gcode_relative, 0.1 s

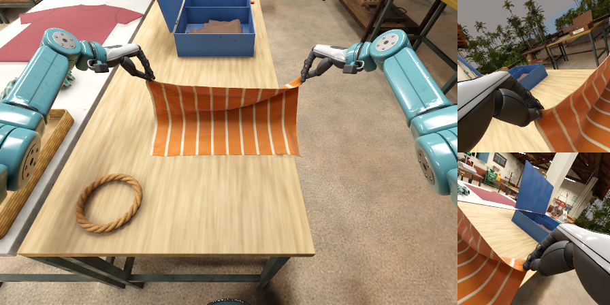R 723 -221 177, 15 41 -90, 87 37 32, 0, tips 11 50 122, 20 39 121, 3 51 127. L 725 235 178, 16 -40 -90, -87 37 -32, 0, tips 13 -43 123, 21 -48 125, 4 -46 125. Base. Head 0 52. Camera 140 0 563, 61 0 -79, 0 -100 0

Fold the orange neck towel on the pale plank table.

T1 G91 G1 X0.5 Y-0.2 Z-3.9 A0.0 B0.0 C0.0 S0.4
T2 G91 G1 X0.6 Y0.0 Z-3.9 A-0.1 B-0.2 C0.0 S0.0
